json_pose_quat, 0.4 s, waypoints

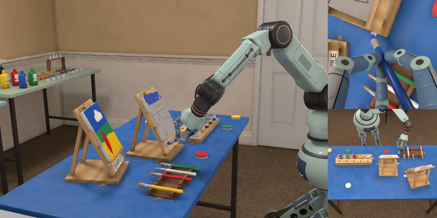R 541 220 125, 45 -39 -80, -73 35 -58, 7, tips 0 -10 145, 12 6 146, -11 5 146. Base. Camera 427 1634 608, 12 -96 -25, -99 -12 -1
{"arm": {"position": [0.541, 0.220, 0.125], "rotation": [0.099, -0.486, 0.815, -0.299], "gripper": 0.007, "thumb": [0.000, -0.010, 0.145], "index": [0.012, 0.006, 0.146], "middle": [-0.011, 0.005, 0.146]}, "base": [0.000, 0.000, 0.000]}

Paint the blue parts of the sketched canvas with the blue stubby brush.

{"arm": {"position": [0.516, 0.126, 0.155], "rotation": [0.036, -0.419, 0.862, -0.283], "gripper": 0.000, "thumb": [0.000, -0.006, 0.143], "index": [0.001, 0.001, 0.140], "middle": [0.000, 0.000, 0.140]}}
